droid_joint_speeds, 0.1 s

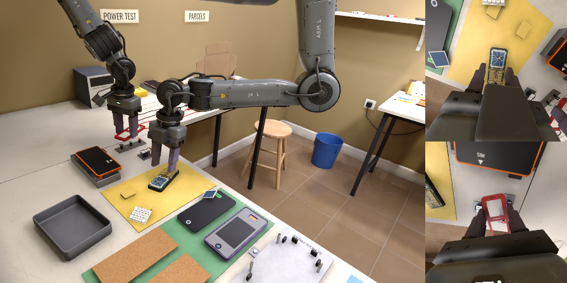R joints 67 28 -117 108 -59 -31 -33, 291 -122 85, 0 0 -100, 35 -94 0, 46. L joints -4 22 -52 108 7 -84 67, 295 81 64, 18 6 -98, 32 -95 0, 45. Torso joints 698. Base. Camera 679 599 506, -65 -58 -49, -69 72 8

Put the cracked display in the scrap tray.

[0.05, 0.29, -0.05, 0.19, 0.07, -0.04, -0.15, 0.61, -0.16, -0.43, 0.62, -0.29, -0.19, -0.04, -0.37, 0.52, 0.001, 0.000, 0.000, 0.00]
